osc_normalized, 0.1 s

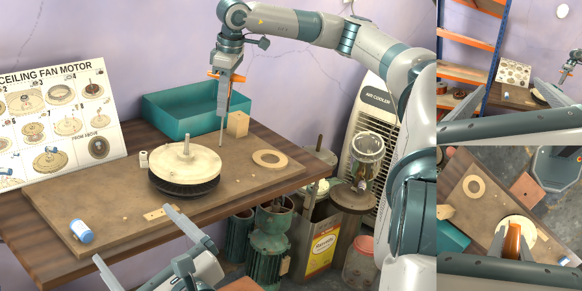R 554 -448 251, 0 0 -100, -3 100 0, 23. L 502 202 307, 77 -63 -8, -55 -72 43, 128. Base. Camera 190 914 920, 23 -85 -48, -95 -31 10

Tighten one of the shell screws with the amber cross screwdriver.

[0.000, 0.000, 0.000, 0.006, -0.002, 0.003, 0.84, 0.000, 0.000, 0.000, 0.000, 0.000, 0.000, -1.00, 0.000, 0.000, 0.000]
